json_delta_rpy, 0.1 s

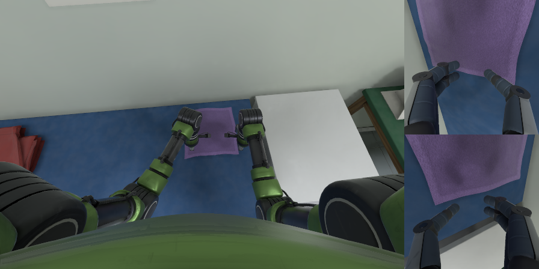R 465 -182 857, 39 0 -92, 92 0 39, 44, tips 0 -31 146, 12 30 146, -12 30 146. L 464 47 858, 39 0 -92, -92 1 -39, 45, tips 0 32 146, 12 -30 147, -12 -30 147. Base. Head 0 66. Camera 92 0 1732, 40 0 -91, 0 -100 0

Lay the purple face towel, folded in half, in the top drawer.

{}
